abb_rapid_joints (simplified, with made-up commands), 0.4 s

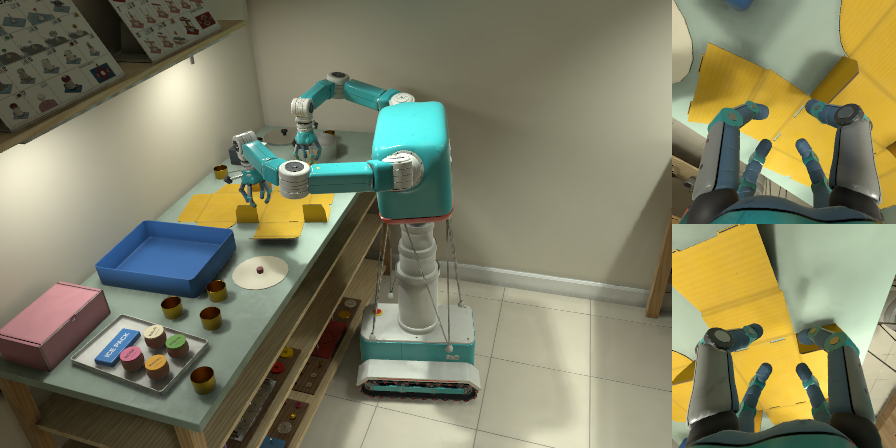R joints 93 54 -71 111 100 -91 -43, 423 -156 121, 0 0 -100, -49 87 0, 54, tips 0 -39 123, 29 0 123, 0 29 123, -29 0 123. L joints 92 41 -68 73 -85 99 41, 547 165 120, -5 2 -100, 98 -18 -5, 56, tips 0 39 123, 31 0 124, 0 -30 124, -29 0 124. Torso joints 338. Base. Camera -28 1883 1084, 15 -84 -52, -99 -13 -8
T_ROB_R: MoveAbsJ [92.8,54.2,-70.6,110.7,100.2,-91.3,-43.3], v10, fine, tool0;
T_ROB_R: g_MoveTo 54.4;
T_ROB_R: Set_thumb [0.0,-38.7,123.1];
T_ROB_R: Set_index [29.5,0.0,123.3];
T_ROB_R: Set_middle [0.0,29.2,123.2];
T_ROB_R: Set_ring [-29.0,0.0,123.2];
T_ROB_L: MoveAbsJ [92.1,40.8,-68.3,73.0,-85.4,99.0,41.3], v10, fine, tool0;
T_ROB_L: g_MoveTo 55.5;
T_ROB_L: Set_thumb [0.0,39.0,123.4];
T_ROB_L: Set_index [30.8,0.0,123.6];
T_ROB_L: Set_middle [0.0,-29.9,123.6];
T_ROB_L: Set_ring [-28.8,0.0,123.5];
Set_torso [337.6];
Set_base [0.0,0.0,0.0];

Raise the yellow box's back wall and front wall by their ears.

T_ROB_R: MoveAbsJ [94.5,52.3,-71.0,115.5,101.0,-90.3,-47.6], v100, fine, tool0;
T_ROB_R: g_MoveTo 18.0;
T_ROB_R: Set_thumb [0.0,-18.5,118.2];
T_ROB_R: Set_index [5.0,0.0,114.3];
T_ROB_R: Set_middle [0.0,4.9,114.2];
T_ROB_R: Set_ring [-4.7,0.0,114.2];
T_ROB_L: MoveAbsJ [94.3,35.0,-69.5,61.9,-85.3,98.9,65.3], v150, fine, tool0;
T_ROB_L: g_MoveTo 17.2;
T_ROB_L: Set_thumb [0.0,18.0,118.4];
T_ROB_L: Set_index [4.6,0.0,113.6];
T_ROB_L: Set_middle [0.0,-4.9,113.6];
T_ROB_L: Set_ring [-4.1,0.0,113.5];
Set_torso [336.4];
Set_base [-0.1,0.0,0.0];
